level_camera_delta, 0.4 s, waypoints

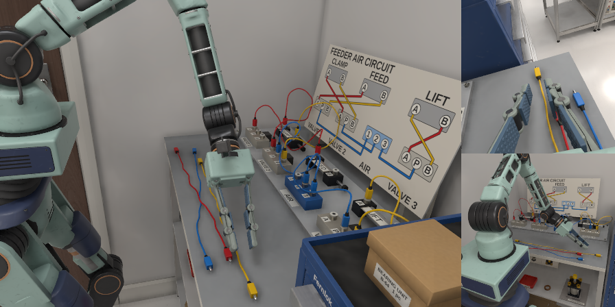R 32 441 547, 19 62 -76, -97 0 -24, 26. Base. Camera 504, 1 43 90, 100 -2 0

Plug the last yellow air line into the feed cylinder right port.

R509516459500498500495 B500500500
